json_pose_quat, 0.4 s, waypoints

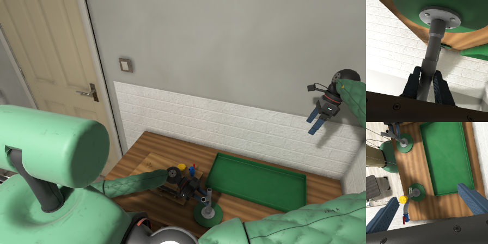R 782 -583 1249, -17 32 -93, 98 -6 -20, 110. L 565 -214 872, -25 -93 -26, 97 -26 0, 25. Camera -123 -344 1854, 76 27 -59, 32 -95 -2
{"right": {"position": [0.782, -0.583, 1.249], "rotation": [0.176, -0.728, -0.661, -0.047], "gripper": 0.110}, "left": {"position": [0.565, -0.214, 0.872], "rotation": [0.370, 0.631, 0.483, -0.481], "gripper": 0.025}}

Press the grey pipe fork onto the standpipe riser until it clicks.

{"right": {"position": [0.784, -0.584, 1.247], "rotation": [0.177, -0.728, -0.661, -0.046]}, "left": {"position": [0.565, -0.214, 0.854], "rotation": [0.362, 0.636, 0.489, -0.475], "gripper": 0.000}}
